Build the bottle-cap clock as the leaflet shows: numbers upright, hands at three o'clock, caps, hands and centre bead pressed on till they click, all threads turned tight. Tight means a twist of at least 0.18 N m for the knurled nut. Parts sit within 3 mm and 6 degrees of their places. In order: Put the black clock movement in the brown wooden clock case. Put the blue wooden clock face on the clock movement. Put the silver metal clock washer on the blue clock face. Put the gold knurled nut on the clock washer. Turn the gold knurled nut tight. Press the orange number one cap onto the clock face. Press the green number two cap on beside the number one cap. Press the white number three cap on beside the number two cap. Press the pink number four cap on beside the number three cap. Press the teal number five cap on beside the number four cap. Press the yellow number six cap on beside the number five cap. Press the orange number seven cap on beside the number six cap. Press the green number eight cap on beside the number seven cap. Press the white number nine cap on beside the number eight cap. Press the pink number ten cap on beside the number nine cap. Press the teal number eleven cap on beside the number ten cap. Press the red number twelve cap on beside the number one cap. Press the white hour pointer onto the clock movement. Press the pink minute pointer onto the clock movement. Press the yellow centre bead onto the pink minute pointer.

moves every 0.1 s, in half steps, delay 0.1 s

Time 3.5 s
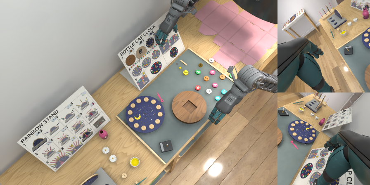C566 R521782452500600499430499429096t515488623i521606624m504606625r487607622e548805524 L574777346500600500570500571096t515512623i521394624m504394625r487393622e656788386

hold
R500496500 L500496500
R500486500e500486500 L500486500e500486500
R500472500e500470502 L500472500e500470500
R500458500e500458500 L500458500e500458500
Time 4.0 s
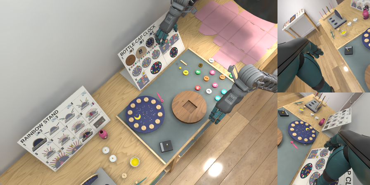C566 R521780452500600499430499429096t515488623i521606624m504606625r487607622e547804524 L574775346500600500570500571096t515512623i521394624m504394625r487393622e655787386

R500450500e496454494 L500450500e498454498
R500448500e496454492 L500448500e496452498
R498452498e496454496 L500450500e496454498
R500456500e498456500 L500456500e498456500
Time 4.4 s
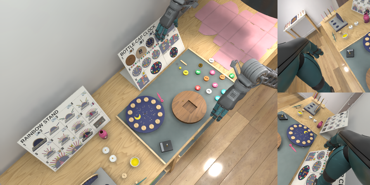C566 R521768452499600499430499429096t515488623i521606624m504606625r487607622e547793523 L574763346499600500570500571096t515512623i521394624m504394625r487393622e655776385

R500458500e502458500 L500458500e500458500
R500460500e502458500 L500460500e502458500
R500460500e502460502 L500460500e502458500
R500458500e500458502 L500460500e500458500
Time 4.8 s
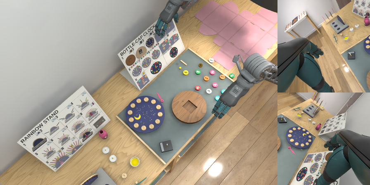C566 R521760452500600499430499429096t515488623i521606624m504606625r487607622e547786523 L574755346499600500570500571096t515512623i521394624m504394625r487393622e655769385

R500456500e500456500 L500458500e500458500
R500458500e500458502 L500458500e500458500
R500462500e502460502 L500460500e500458500
R500468500e506464508 L500468500e504464502
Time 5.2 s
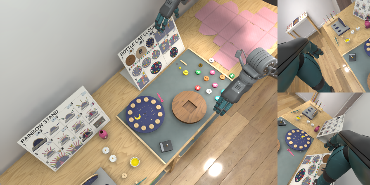C566 R521750452500600499430499429096t515488623i521606624m504606625r487607622e547775523 L574746346499600500570500571096t515512623i521394624m504394625r487393622e655758385

R500480500e507474510 L500480500e504474504
hold
L500500500
hold
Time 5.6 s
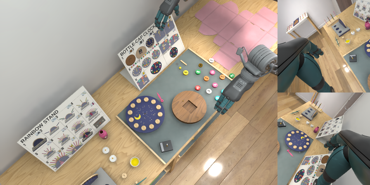C566 R521748452500600499430499429096t515488623i521606624m504606625r487607622e548771524 L574743346500600500570500571096t515512623i521394624m504394625r487393622e656754386

hold
hold
B502500500
B508500500
B517500500
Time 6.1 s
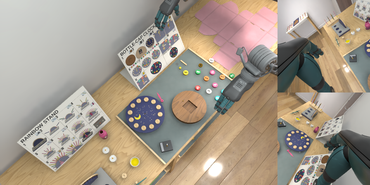C566 R521748452500600500430499429096t515488623i521606624m504606625r487607622e547771523 L574743346500600500570500571096t515512623i521394624m504394625r487393622e655754385

B527500500
B537500500
B546500500
B553500500
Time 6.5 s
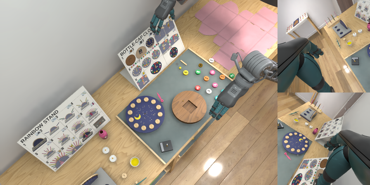C566 R512748443500600499430499429096t515488623i521606624m504606625r487607622e537771513 L565744337500600500570500571096t515512623i521394624m504394625r487393622e645755375

B559500500
B565500500
B568500500
B570500500
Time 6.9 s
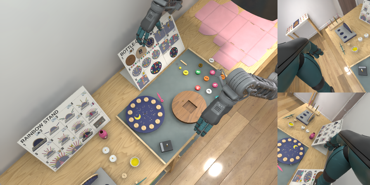C566 R494748425500600499430499429096t515488623i521606624m504606625r487607622e518771494 L547743319499600500570500571096t515512623i521394624m504394625r487393622e626754356

B571500501
B571500501
B569500500
B565499500
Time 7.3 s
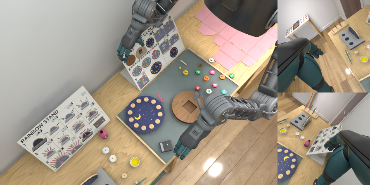C566 R473748403500600499430499429096t515488623i521606624m504606625r487607622e497771473 L526743297499600500570500571096t515512623i521394624m504394625r487393622e605754335

B560499500
B554500500
B548500500
B539500500
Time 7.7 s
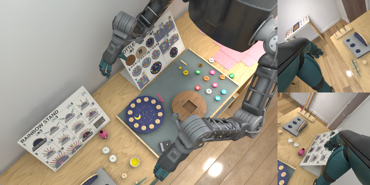C566 R455748386500600499430499429096t515488623i521606624m504606625r487607622e480771457 L508743280499600500570500571096t515512623i521394624m504394625r487393622e588754319

B530500500
B520500500
B511500500
hold
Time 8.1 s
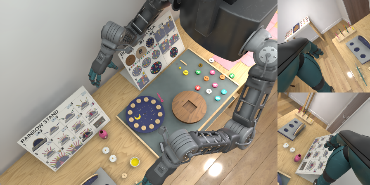C566 R447748378500600499430499429096t515488623i521606624m504606625r487607622e474771451 L501743272499600500570500571096t515512623i521394624m504394625r487393622e582754313

hold
hold
hold
L500502502500502500500t500499500i500501500m500501500r500501500
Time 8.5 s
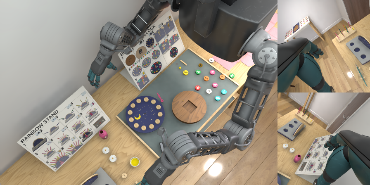C566 R447748378500600499430499429096t515488623i521606624m504606625r487607622e474771450 L500743272500600500570500571096t515512623i521394624m504394625r487393622e582754312

R498498494498500500500 L503518510500512500500t500489501i500511501m500512500r500512500
R493496486496500502500 L505536520500524500500t500487503i500508502m500506500r500508500
R486490473492500502500 L510562531500540500500t500494501i500504501r500503500
R480484461488500505500 L512580541500550500500t500494501i500503500m500501500r500503500
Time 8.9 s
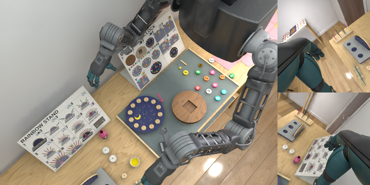C566 R446747376499600498430497429096t515488623i521606624m504606625r487607622e473771449 L501748275500600500578501562084t515502625i521403626m504401625r487402622e587759314

R473480449486500507500 L515590547500556502500t501480500i500512501m500507500
R469476442482500507500 L515590549502560502500t500500499i500502499m500505500
R464468434480500509500 L515590547502560500500t500490500i500505500m500505500
R464464426479498511500 L515592547502560500500t499511499i500495499m500499500
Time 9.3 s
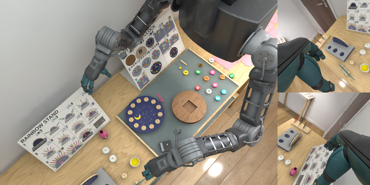C566 R440743365495599487430487430096t515488623i521606624m504606625r487607622e471769442 L504767284499600500597501525070t515493625i521409626m504406625r488405622e599766319

R463458420477498513500 L515592547502560502500m500499500
R463454416477498513500 L515592549500560502500t500509499
R463448414475498515500 L515590547500560502500
R465446414475498517500e478470467 L515590547502560502500e513512517
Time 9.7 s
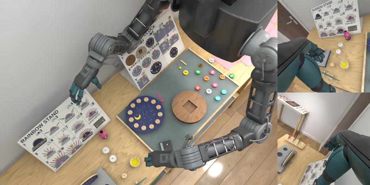C566 R431733347486595472433470432096t515488623i521606624m504606625r487607622e469764433 L507786295499600500598501482079t515500625i521406625m504406625r488405622e607769323

R469442416475498517500e469462476 L515590549502560500500
R471440417477496517500 L513592551500560500500
R477438419477496519500 L513590547500560500500
R486438423477496519500e476460473 L515590545500558500500
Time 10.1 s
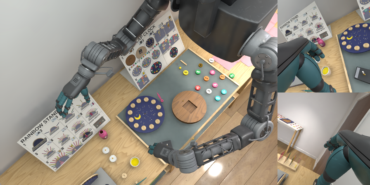C566 R425722331477588458438453436096t515488623i521606624m504606625r487607622e464758428 L509803304499600501584502447080t515501625i521406625m504406625r488405622e608770325

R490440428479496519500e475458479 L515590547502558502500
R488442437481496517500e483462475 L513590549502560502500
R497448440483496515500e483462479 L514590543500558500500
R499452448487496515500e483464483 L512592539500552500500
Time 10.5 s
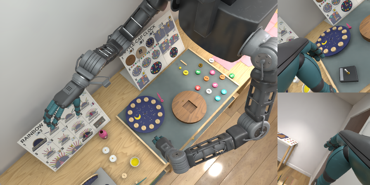C566 R422709316467577446447437443096t515488623i521606624m504606625r487607622e461749422 L512822314499600502554503416080t515501625i521406625m504406625r488405622e604771326

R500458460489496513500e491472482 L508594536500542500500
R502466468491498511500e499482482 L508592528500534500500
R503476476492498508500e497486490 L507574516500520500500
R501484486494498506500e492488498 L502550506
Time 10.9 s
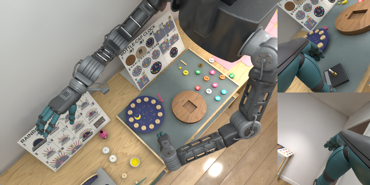C566 R422699305461569439455428447096t515488623i521606624m504606625r487607622e458742418 L515844321500600503523503403080t515501625i521406625m504406625r488405622e594772329

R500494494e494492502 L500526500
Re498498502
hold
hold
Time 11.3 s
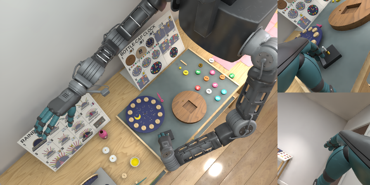C566 R422698304460567437457426448096t515488623i521606624m504606625r487607622e457741418 L515849322500600503522503402080t515501625i521406625m504406625r488405622e592772329

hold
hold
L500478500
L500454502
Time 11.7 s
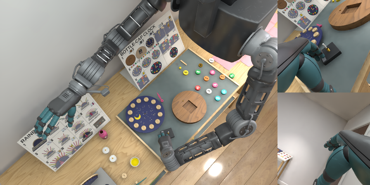C566 R422698304460567437457426448096t515488623i521606624m504606625r487607622e457741418 L515848322500600503522503403080t515501625i521406625m504406625r488405622e593772329

L501430510
L503424526500496500500
L506446562500490500500
L509486588502486500500
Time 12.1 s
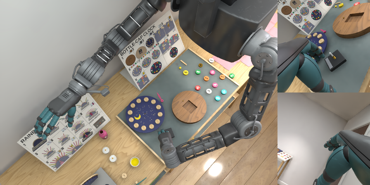C566 R421698304460567437457426448096t515488623i521606624m504606625r487607622e457741418 L515834325499600502524502403080t515501625i521406625m504406625r488405622e601773329

L506538578502488500500
L502570544
R500498498 L501572516500496500500
L500556506
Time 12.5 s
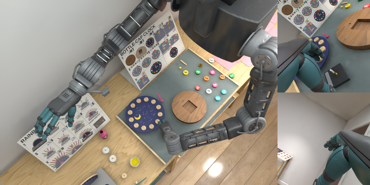C566 R422698304460567437457426448096t515488623i521606624m504606625r487607622e457741418 L516843338500600503531503405080t515501625i521406625m504406625r488405622e604776336

L502532502
hold
L498500498
hold
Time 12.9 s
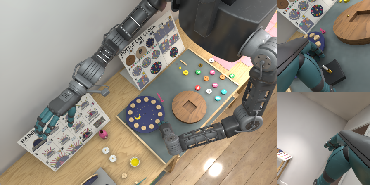C566 R422698304460567437457426448096t515488623i521606624m504606625r487607622e457741418 L517849339499600503532503405080t515501625i521406625m504406625r488405622e603777337

Lt500496500i500505500m500505500r500505500
L500504500
L500508500t500496500i500505500m500505500r500505500
L500510502t500499500i500501500m500501500r500503500
L500510500t500491500i500505500m500503500
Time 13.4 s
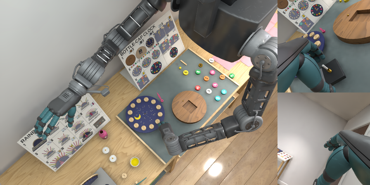C566 R422698304460567437457426448096t515488623i521606624m504606625r487607622e457741418 L517850339499600503532503405071t515497625i521411625m504411625r488410622e602777337

L500510500t500498500i500501500m500501500
L500510500t500491500i500506500m500504500
L500510500t500502500i500499500m499500500
L500510500m500499500
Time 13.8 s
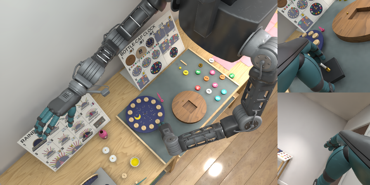C566 R422698304460567437457426448096t515488623i521606624m504606625r487607622e457741418 L517852339499600503532503405061t515490625i521415625m504413625r488411622e601777337

L500510500
L500510500
L500510500
L498510500
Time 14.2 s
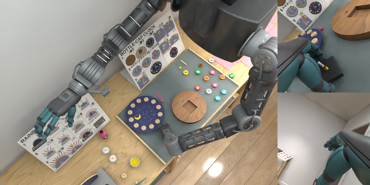C566 R422698304460567437457426448096t515488623i521606624m504606625r487607622e457741418 L517854339500600503532503405066t515493625i521413625m504412625r488411622e600777338

L498510500
L500510500
L500500500
L502500502t499501500
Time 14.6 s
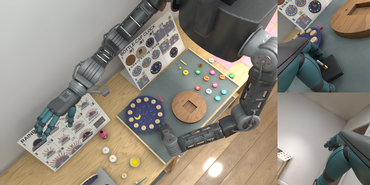C566 R422698304460567437457426448096t515488623i521606624m504606625r487607622e457741418 L516855339499600502532503405066t516493625i521413625m504412625r488412622e600777338

hold
hold
hold
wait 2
L502500500500502500500e503492480
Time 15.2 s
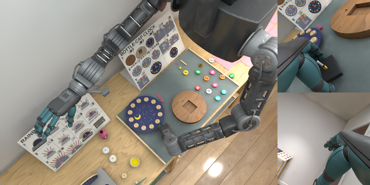C566 R422698304460567437457426448096t515488623i521606624m504606625r487607622e457741418 L516855339499600503532503405067t515494625i521413625m504412625r488412622e600777338

Le506482460
Le505474452
Le501472452
Le499470454
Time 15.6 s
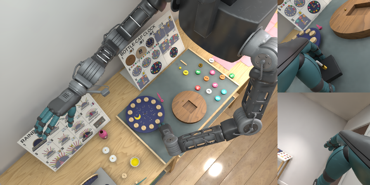C566 R422698304460567437457426448096t515488623i521606624m504606625r487607622e457741418 L516855339499600502531502405067t515494625i521413625m504412625r488412622e600773329

L502502498e496470456
Le494470458
Le492468460
Le488468463
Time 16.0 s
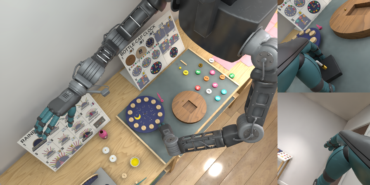C566 R422698304460567437457426448096t515488623i521606624m504606625r487607622e457741418 L516855339499600502531502405067t515494625i521413625m504412625r488412622e599766320

L502502500e486468465
L502500500t500496500i500505500m500505500r500505500e488472471
L502496500e497486486
L502494502i500505500m500505500r500505500e504498498
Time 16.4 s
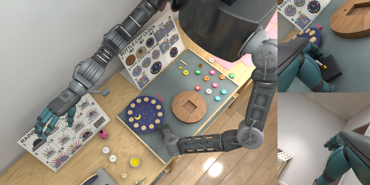C566 R422698304460567437457426448096t515488623i521606624m504606625r487607622e457741418 L517855339499600502531502405063t515492625i521415625m504414625r488414622e597761314

L500494502t500496500i500505500m500505500r500505500
Lt500496500i500505500m500505500r500505500
Li500505500m500505500r500505500
Lt500501500i500500499m500505500r500505500
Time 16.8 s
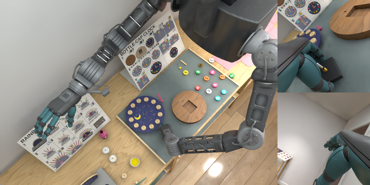C566 R422698304460567437457426448096t515488623i521606624m504606625r487607622e457741418 L517854339499600503531503405054t515489625i521420626m504420625r488420622e597761314

Lt500494500i500503500m500501500r500502500
Lt501484498i500506499m500502499
Lt501475497i500511499m500504499r500502500
Li500512498
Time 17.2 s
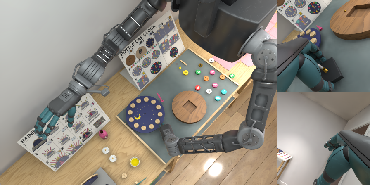C566 R422698304460567437457426448096t515488623i521606624m504606625r487607622e457741418 L517854339499600503531503405052t515488625i521421625m504421625r487421622e597761314

Lt500477496i500514498m500508498
L500494500500498500500r500504499
L502476502500496500500
L508460508500488500500i499514498
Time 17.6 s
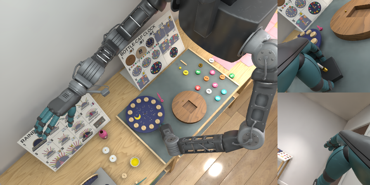C566 R422698304460567437457426448096t515488623i521606624m504606625r487607622e457741418 L517852339499600503532503405051t515487625i521422625m504422625r487422622e598760313

L521454525498464500500
L538458542500440498500
L549472553500426500500
L545484556500426500500e601500522
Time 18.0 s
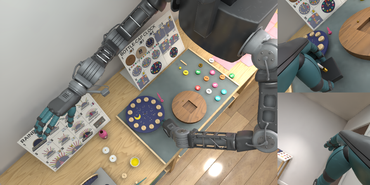C566 R422698304460567437457426448096t515488623i521606624m504606625r487607622e457741418 L524844346499600501564501423051t515488625i521422625m504422625r487422622e616756310

L539492556502428502500e595518549
L537496552502432502500e590528567
L539498548500434500500e587534587
L539500544500434500500e584536603
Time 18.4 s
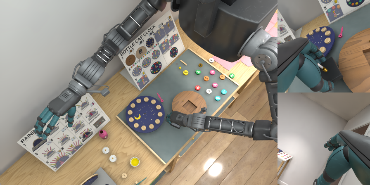C566 R422698304460567437457426448096t515488623i521606624m504606625r487607622e457741418 L532842357498600501593503463050t515488625i521422625m504422625r487422622e635762323

L539500546500432500500e574530612
L539500546500430500500e567526628
L539500548498428500500e561522655
L541502552498426498500
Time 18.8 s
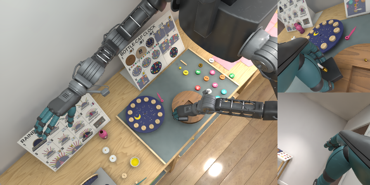C566 R422698304460567437457426448096t515488623i521606624m504606625r487607622e457741418 L540842366497600501599503512050t515488625i521422625m504422625r487422622e650767349

L543502552500424498500t499477496r501503500
L545504550500424498500
L541508544498432498500
L530510534498450498500
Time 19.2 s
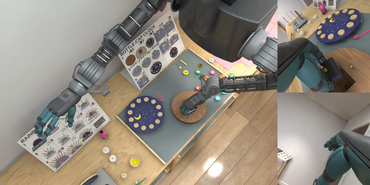C566 R422698304461567437457426448096t515488623i521606624m504606625r487607622e457741418 L549843376497600499580503559051t514488624i521422625m504422625r488422622e657764386

L517510521498468498500
hold
L502504504
hold
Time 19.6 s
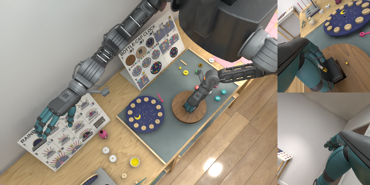C566 R422698304460567437457426448096t515488623i521606624m504606625r487607622e457741418 L552844379498600498571503570051t514488624i521422625m504422625r488422622e655761396

hold
L498502502504500500500
L496506500510500501500
L496508496514500501500
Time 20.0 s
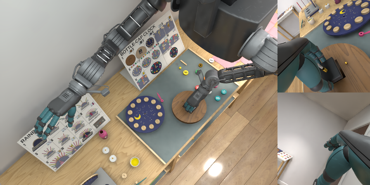C566 R422698304460567437457426448096t515488623i521606624m504606625r487607622e457741418 L552845379497600501571501570051t514488624i521422625m504422625r488422622e655762395

L496510496516500501500
L496510496516500503500
L496512498
L500510498
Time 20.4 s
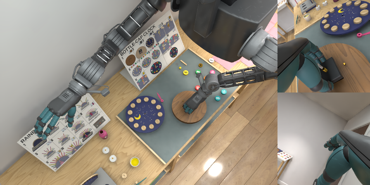C566 R422698304460567437457426448096t515488623i521606624m504606625r487607622e457741418 L551847379496599511571495570051t514488624i521422625m504422625r488422622e655764391

L500506498
L500502494
L500500494
L500500496
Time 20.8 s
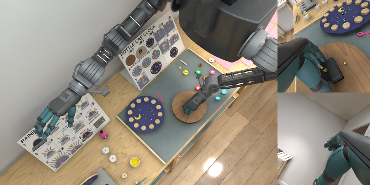C566 R422698304460567437457426448096t515488623i521606624m504606625r487607622e457741418 L551848378496599511571495570051t514488624i521422625m504422625r488422622e655764391

L500504498494500500500
L500506502490500499500
L500506504488500499500
L500506504490500501500
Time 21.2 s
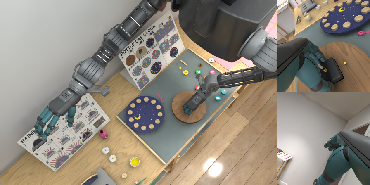C566 R422698304460567437457426448096t515488623i521606624m504606625r487607622e457741418 L550849378496600506571499570051t514488624i521422625m504422625r488422622e654764393

L500508504490500501500
L500508504492500500500
L500500500500500500500m501506499r500503499
L502500498504500500500
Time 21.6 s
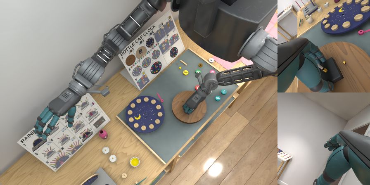C566 R422698304460567437457426448096t515488623i521606624m504606625r487607622e457741418 L550849378496600502571502570051t514488624i521423625m504422625r488422622e653763396

hold
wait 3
Lt501480497i500511498m500505499r500502500
Lt500492500i500505500m500502500r500501500
Lt500501500i500499500m500499500r500499500
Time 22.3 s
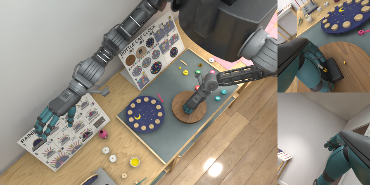C566 R422698304460567437457426448096t515488623i521606624m504606625r487607622e457741418 L550849378496600503571501570051t514488624i521423625m504422625r488422621e653763395

Lt500503500i500497500m500497500r500497500
Lt500504500i500495500m500495500r500495500
Lt500506500i500491500m500491500r500492500
Lt500503500i500493500m500491500
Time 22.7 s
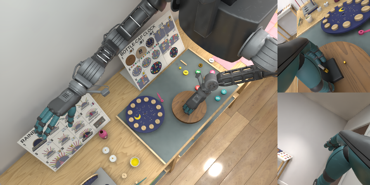C566 R422698304460567437457426448096t515488623i521606624m504606625r487607622e457741418 L551849378496600502571501570059t515492625i521418625m504418625r488418621e654763395

Lm500492500r500496500
hold
Lm499500500
Lm500502500
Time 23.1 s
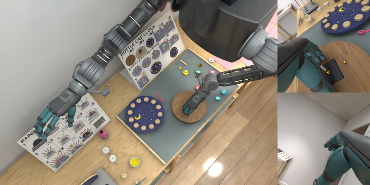C566 R422698304460567437457426448096t515488623i521606624m504606625r487607622e457741418 L551849378496600503571501570067t515494624i521413625m504411625r488412622e653763395

Lm500503500
L500498500
L500490500
L500482500
L500478500
L500478500
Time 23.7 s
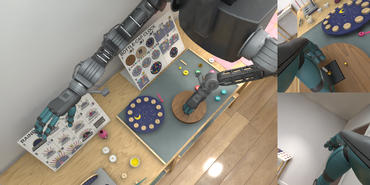C566 R422698304460567437457426448096t515488623i521606624m504606625r487607622e457741418 L551846378496600503571501570067t515494624i521413625m504412625r488412622e654763395

L500486502
hold
hold
hold
hold
